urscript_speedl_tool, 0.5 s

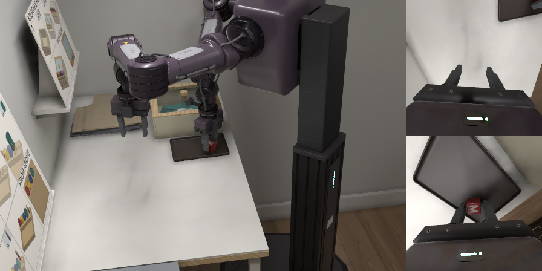R -29 1068 1681, 0 100 0, 58 0 81, 40. L -260 899 1503, 0 100 0, 99 0 -12, 58. Base. Camera 1096, -3 52 85, 100 5 0

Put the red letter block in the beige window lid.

speedl(in_tool([-0.001, 0.001, -0.008, 0.00, 0.00, 0.00]), a=5) # right
rq_move(255) # right
speedl(in_tool([0.000, 0.000, 0.000, 0.00, 0.00, 0.00]), a=5) # left
rq_move(120) # left
set_base([0.000, 0.000, 0.000])
